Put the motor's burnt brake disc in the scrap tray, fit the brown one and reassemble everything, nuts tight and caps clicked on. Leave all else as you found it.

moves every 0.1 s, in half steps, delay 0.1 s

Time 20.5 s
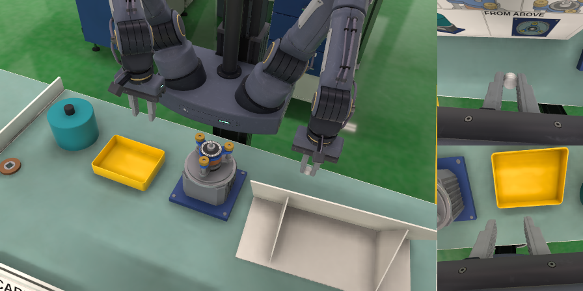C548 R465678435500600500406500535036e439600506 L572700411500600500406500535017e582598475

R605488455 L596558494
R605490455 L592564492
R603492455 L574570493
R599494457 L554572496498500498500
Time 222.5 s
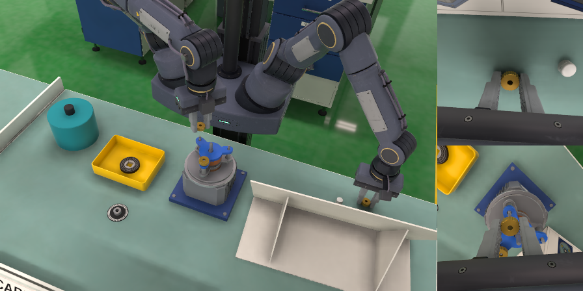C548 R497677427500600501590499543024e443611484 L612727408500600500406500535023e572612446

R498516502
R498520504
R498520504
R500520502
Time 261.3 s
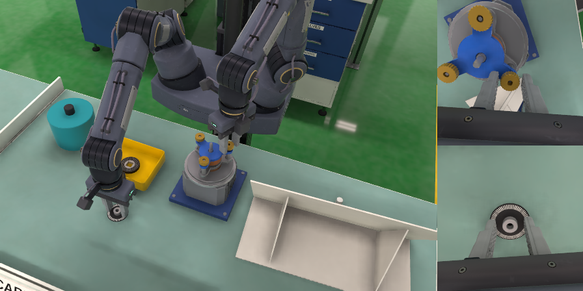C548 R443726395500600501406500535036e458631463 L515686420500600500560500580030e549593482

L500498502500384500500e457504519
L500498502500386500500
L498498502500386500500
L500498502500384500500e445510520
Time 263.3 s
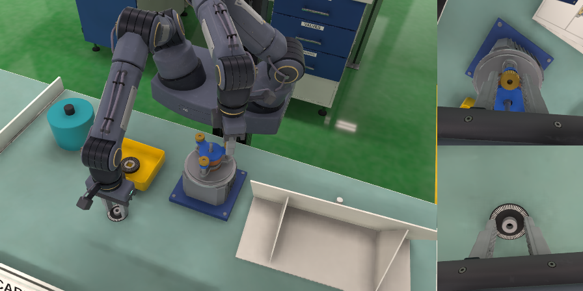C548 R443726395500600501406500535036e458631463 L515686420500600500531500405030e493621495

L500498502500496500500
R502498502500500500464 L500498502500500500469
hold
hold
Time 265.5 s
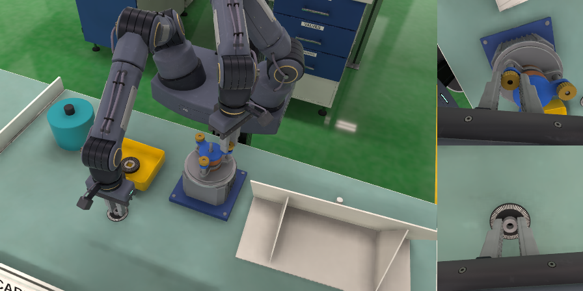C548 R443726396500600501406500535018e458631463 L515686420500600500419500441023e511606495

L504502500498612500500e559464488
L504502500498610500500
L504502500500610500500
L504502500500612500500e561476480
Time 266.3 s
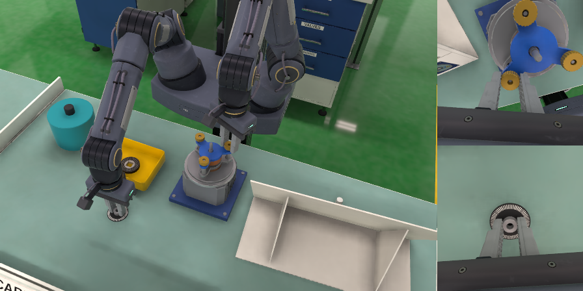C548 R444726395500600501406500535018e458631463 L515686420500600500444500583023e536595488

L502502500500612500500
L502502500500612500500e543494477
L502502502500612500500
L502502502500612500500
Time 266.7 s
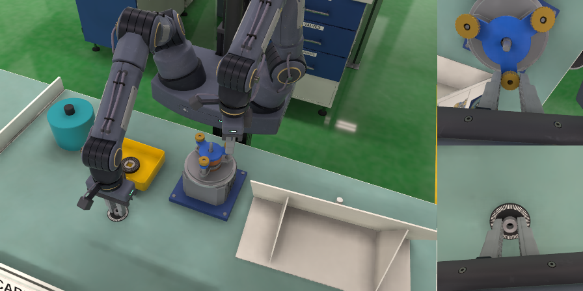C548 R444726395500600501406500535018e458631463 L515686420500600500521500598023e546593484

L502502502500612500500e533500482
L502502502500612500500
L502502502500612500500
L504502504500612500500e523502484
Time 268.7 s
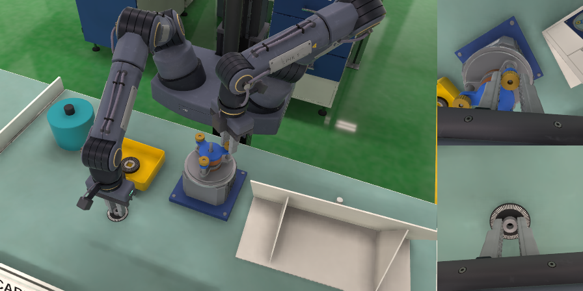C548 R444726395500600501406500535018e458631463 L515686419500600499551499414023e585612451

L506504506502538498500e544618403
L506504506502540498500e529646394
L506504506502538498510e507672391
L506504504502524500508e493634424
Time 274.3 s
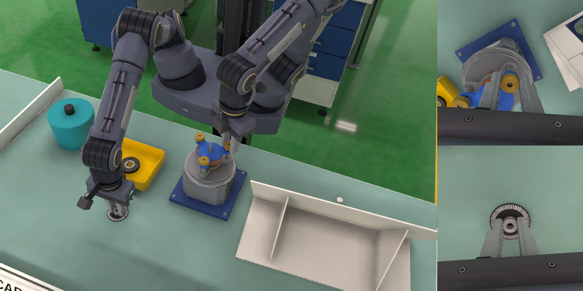C548 R444726395500600501406500535018e458631463 L515687420500600500559500420023e568597470

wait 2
L502498500500546498500
L502498500498592500500
L502498500498614500500
L502498500500616500500
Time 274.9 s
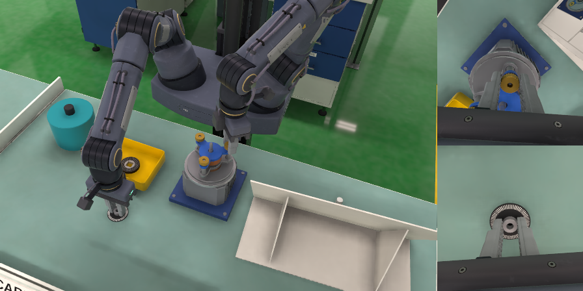C548 R444726395500600501406500535018e458631463 L515687420500600500511500401023e569597469

L502498502500614500500
L502498502500618500500
L502498504500614500500
L502498504500618500500
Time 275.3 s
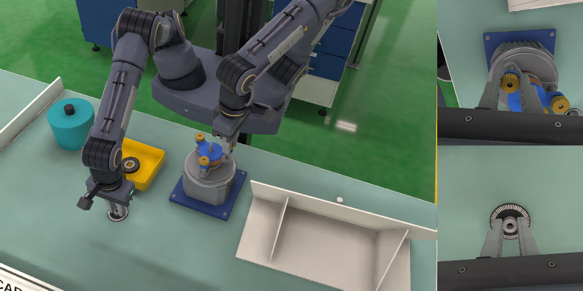C548 R444726395500600501406500535018e458631463 L515687419500600500433500425023e570598467

L502498504500616500500
L502498504500618500500
L504498506500616500500
L504498506500616500500
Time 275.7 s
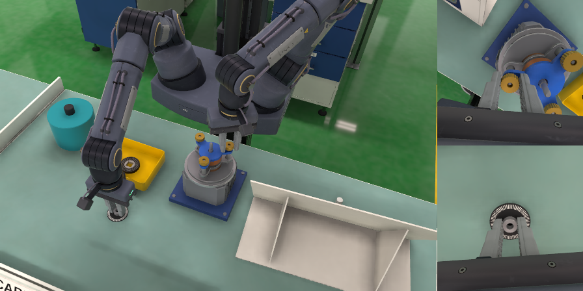C548 R444726395500600501406500535018e458631463 L515687419500600500400500500023e572599466

L504498506500616500500
L506498506502616500500
L506498506502614500500
L506496506502616498500
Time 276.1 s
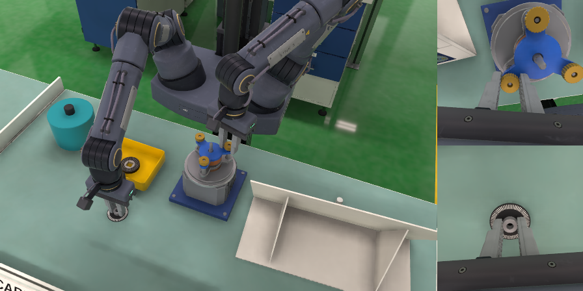C548 R443726395500600501406500535018e458631463 L515687419499600499432500574023e574600464

L508496505500616498500
L508496503500618498500
L508496503500616498500
L508496503500616498500
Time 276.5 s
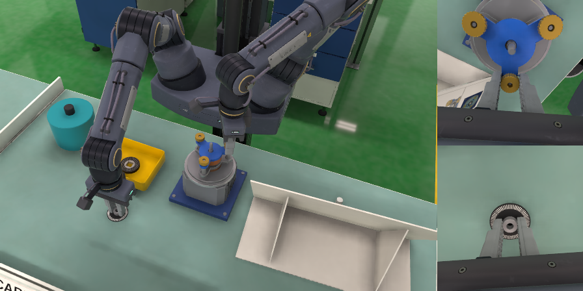C548 R443726395500600501406500535018e458631463 L514687420499600500510500599023e576602463

L508496501500614498500e513512483
L508496501500614498500e515514481
L508496501500614498500
L508496499498616498500
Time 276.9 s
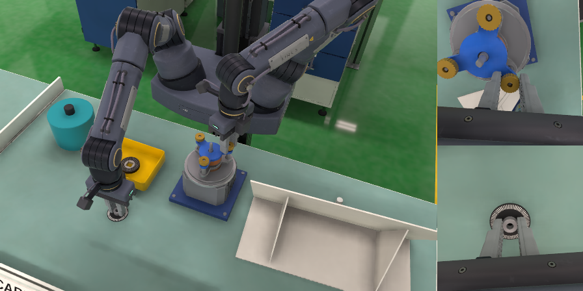C548 R444726395500600501406500535018e458631463 L515687420499600500580500560023e579604460

L508496499498616498500
L508496499498616498500
L506496500500616500500
L506496500500618500500
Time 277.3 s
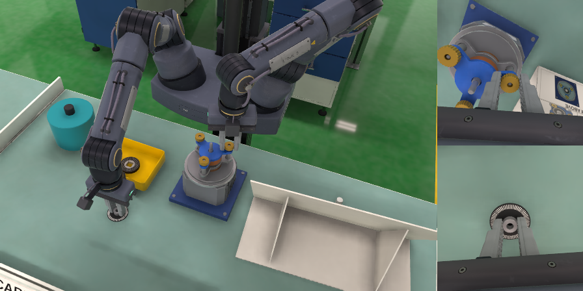C548 R444726395500600501406500535018e458631463 L515687420500600500598500480023e581606457

L504496500500616500500
L504496500500612500500e516522477
L504498500500586500500e518526473
L502498502500558500500e531552450
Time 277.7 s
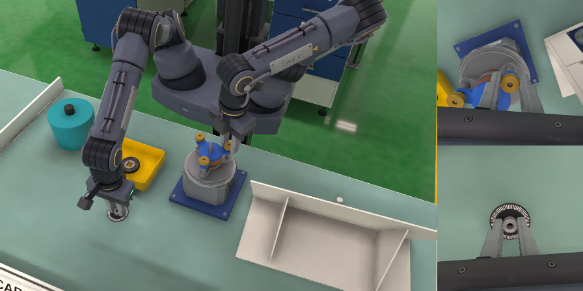C548 R444726395500600501406500534018e458631463 L515687420500600500562500422023e583609454

L502498502500542500500e541588423
L502498502500538500500e540620405
L500498504500538500500e525648396
L500498502500534500510e501662400
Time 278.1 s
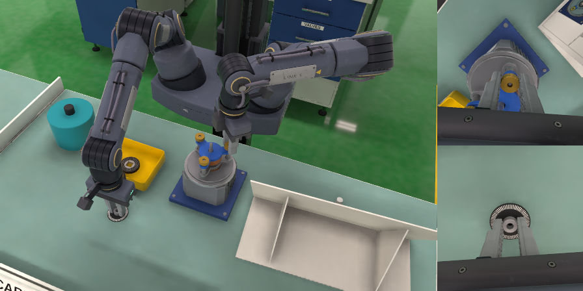C548 R444726395500600501406500535018e458631463 L515687420501600499531499405023e592633435

L502498502502522500507e492618434
hold
hold
hold
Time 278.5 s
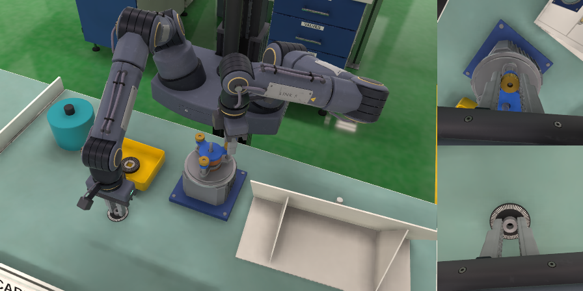C548 R444726395500600501406500535018e458631463 L516687420500600500522500402030e591647427

hold
L498498502500492500500
L498498502500454500500
L498498502498412500500e505470516
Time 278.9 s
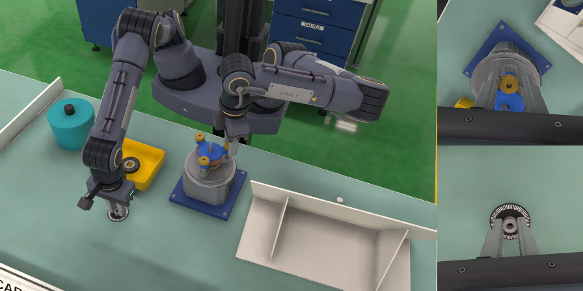C548 R444726395500600501406500534018e458631463 L516686419500600500534500406030e591646428

L498498504498388500500e506440532
L500498504500384500500
L500498502500384500500
L500500502500382500500
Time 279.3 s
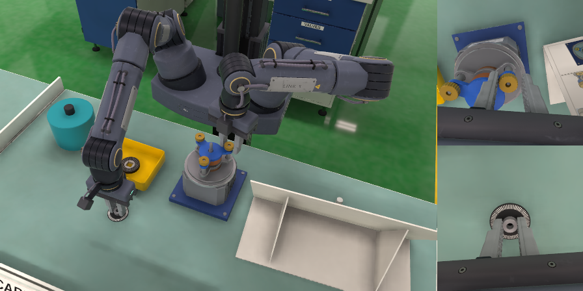C548 R444726395500600501406500535018e458631463 L516687420500600500592500460030e592634434

L500498502498384500500
L500498502498384500500e492458529
L498498502498386500500
L500498502500384500500
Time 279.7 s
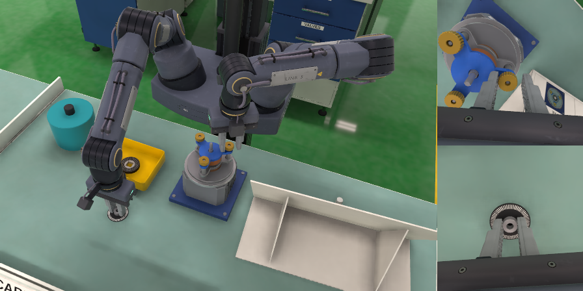C548 R444726395500600501406500535018e458631463 L516687420500600500591500541030e591624441

L500496502500382498500e486464525
L500496502500384498500
L498498502500384500500
L498498502498386500500e486470525
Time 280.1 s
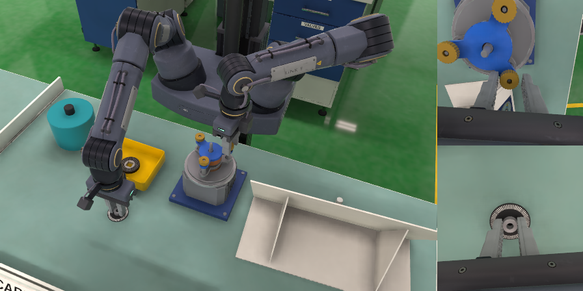C548 R444726395500600501406500535018e458631463 L516686419500600500540500592030e589618445

L500498502498384500500
L500498502500384500500
L500498504500384500500e485478519
L500498502500384500500
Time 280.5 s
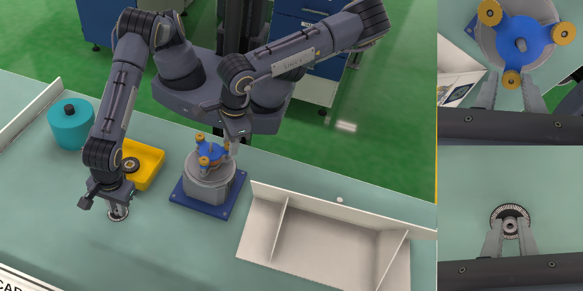C548 R444726395500600501406500535018e458631463 L516686420500600500449500586030e585611452

L500498502500384500500
L500498502500386500500
L498498502498384500500e487488513
L498498502500384500500
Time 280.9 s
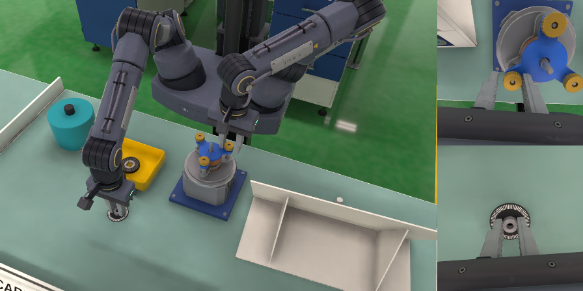C548 R444726395500600501406500535018e458631463 L516686420500600500402500521030e582607456

L500498502500384500500
L500498502500384500500
L500498504500386498500
L500498502500384500500e489492509
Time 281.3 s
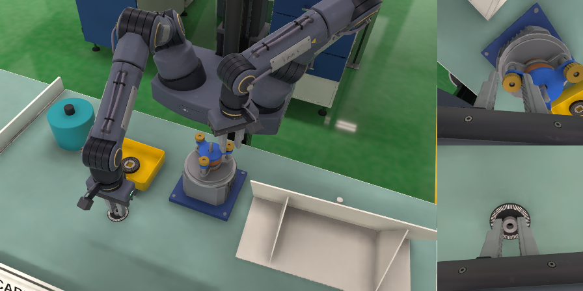C548 R444726395500600501406500535018e458631463 L516687420500600500420501441030e578604460

L500498502498386500500
L500500502498384500500
L498498504500382500500
L500498502500390500500
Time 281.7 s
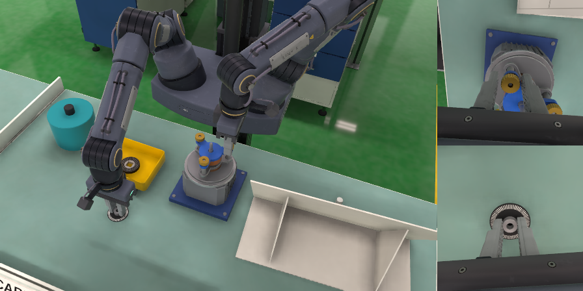C548 R444726395500600501406500535018e458631463 L516687420500600500490500400030e576602462

L500498502500422500500
L500498502500452500500e498500496
L498498502500470500500
L500500502498474500500
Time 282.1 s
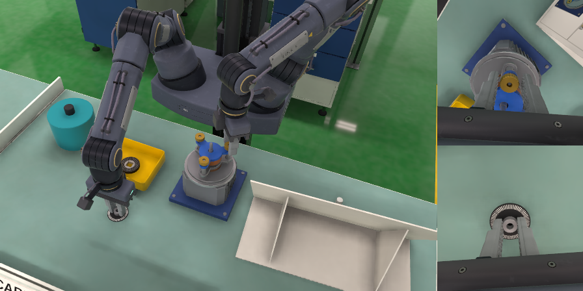C548 R444726395500600501406500535018e458631463 L516686420500600500533500405030e575601463

L500500502498474500500
L500498504500474498500
L498500502500474498500e475488516
L500500502500474500500e456478533
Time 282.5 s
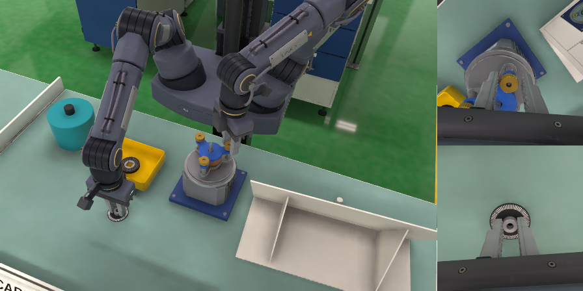C548 R444726395500600501406500535018e458631463 L516687420501600500550500413030e573600465

L498498504500474500500e447474542
L500496502500474500500e445478542
L500498500500474500500e445482540
L500498502500472500500e442484538
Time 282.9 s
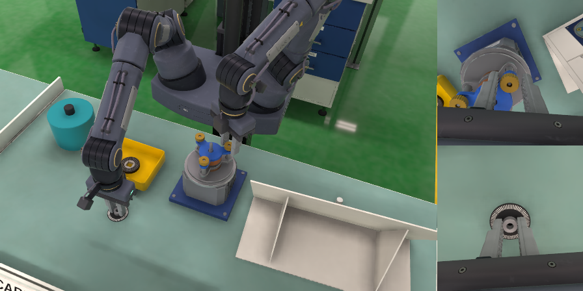C548 R444726395500600501406500535018e458631463 L515687420500600501565500424030e562595473

L500498502498472500500e440488538
L502498500498472500500e440492536
L502498502500472500500e440496532
L502498500500472500500e438498530
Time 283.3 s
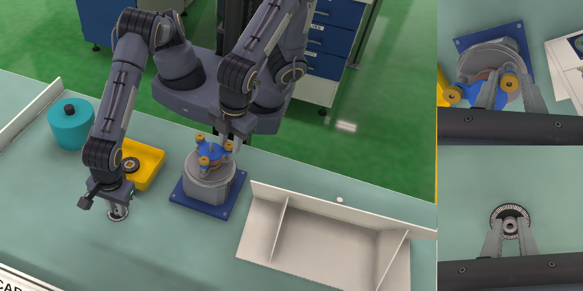C548 R444726395500600501406500535018e458631463 L515687420500600500579500439030e551593481

L500498502498476500500e442502528
L500498502498484500500
hold
hold
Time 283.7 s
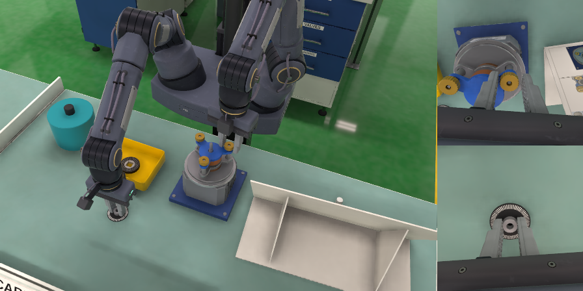C548 R444726395500600501406500535018e458631463 L515686420500600500586500449030e543593485

L502500502500500498469
L500498502
L500498502500500500500
hold
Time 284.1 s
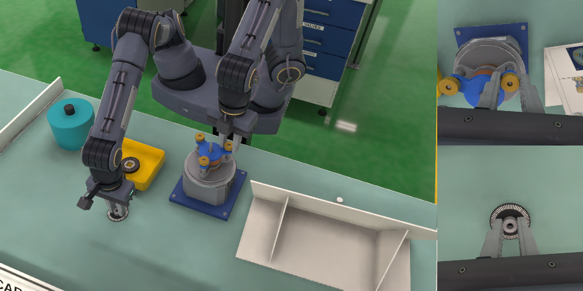C548 R443726395500600501406500535018e458631463 L515687420500600500586500449024e543593485

hold
hold
L502498500500546500500e496502498
L502498500500594500500
L502498500500616500500
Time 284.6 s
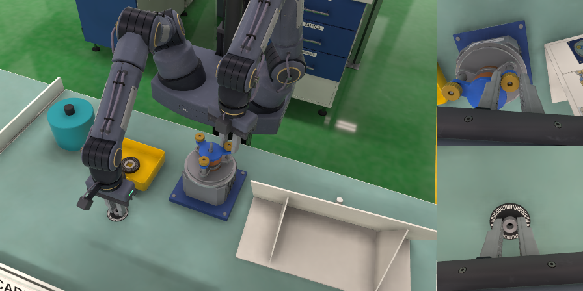C548 R444726395500600501406500535018e458631463 L515687420500600500566500425024e544593485

L502498500500614500500
L502498500500616500500
L502498502500616500500
L502498502500616500500
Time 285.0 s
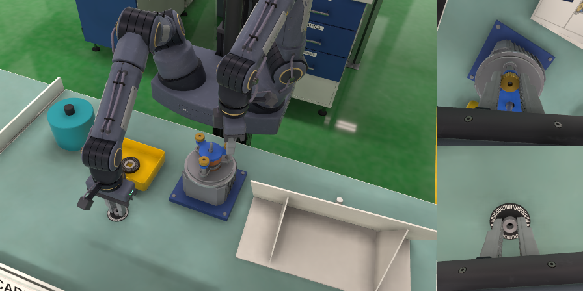C548 R444726395500600501406500535018e458631463 L515687420500600500488500401024e552593480

L502498502500614500500
L502498502500616500500
L502498504500616500500
L502498504500618500500
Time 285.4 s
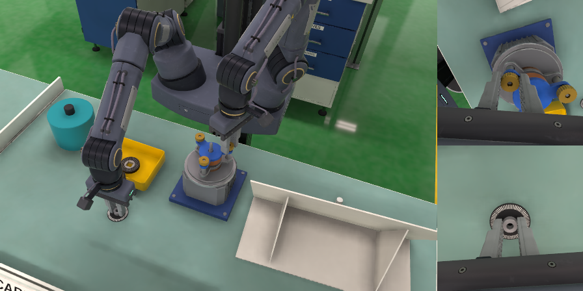C548 R444726395500600501406500535018e458631463 L515687419500600500425500433024e556594478

L504498504500618500500
L504498504500616500500
L504498504500614500500
L504498504500616500500
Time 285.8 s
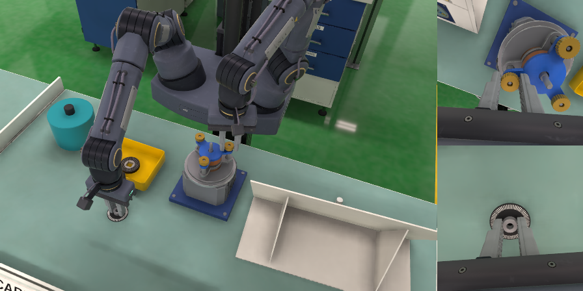C548 R443726395500600501406500535018e458631463 L515687419500600500402500522024e561595475

L504498504500616498500
L506498504500616498500
L506498504500616498500
L506498504500616498500
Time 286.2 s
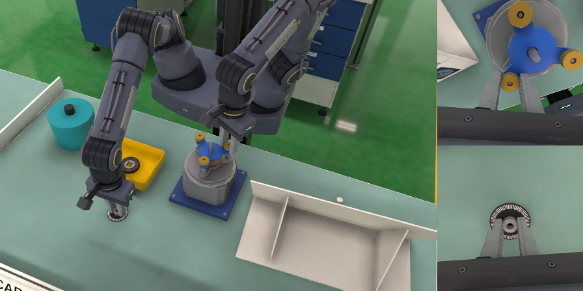C548 R443726395500600501406500535018e458631463 L515687419500600500450500587024e564596473

L506498504500618498500
L506498504500616498500
L508498501500614498500
L508498501500616498500
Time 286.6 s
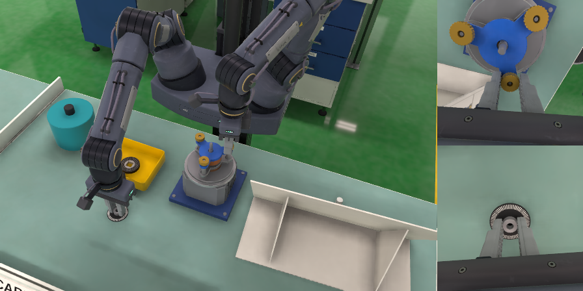C548 R443726395500600501406500535018e458631463 L515687420500600500531500595024e566596471

L508498501500618498500
L508498501500616500500
L506498500500614500500e504502496
L506498500498614500500
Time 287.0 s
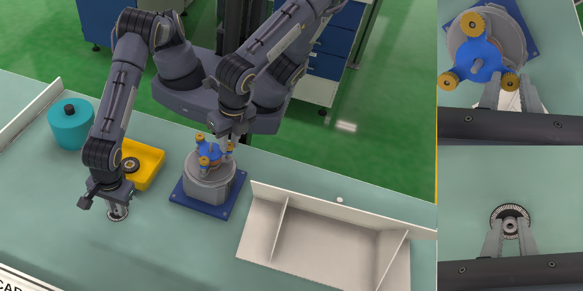C548 R443726395500600501406500535018e458631463 L515687420500600501592500539024e568597469

L506498500498614500500
L506496500498614500500
L506496500500612500500
L504496500500578500500
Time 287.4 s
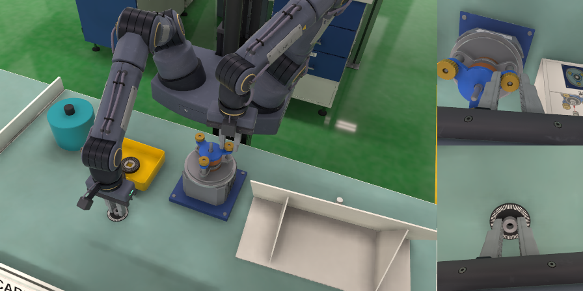C548 R444726395500600501406500535018e458631463 L515687420500600500591500459024e570598468

L504496500500546500500
L504496500500530500500
L504496500500528500500
L504498502500528500500e519512481
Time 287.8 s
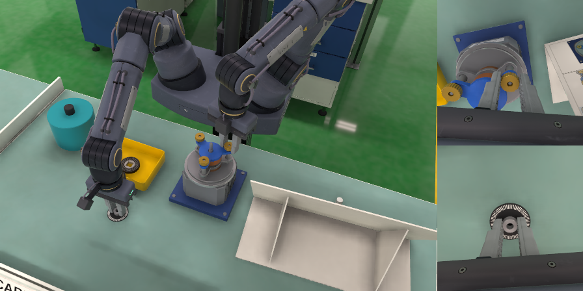C548 R444726395500600501406500535018e458631463 L515687420500600500577500436024e570598467

L504498502500528500500e540524461
L504498502500528500500e549536449
L504498502500528500500e550544443
L504498500500522500500e539538455
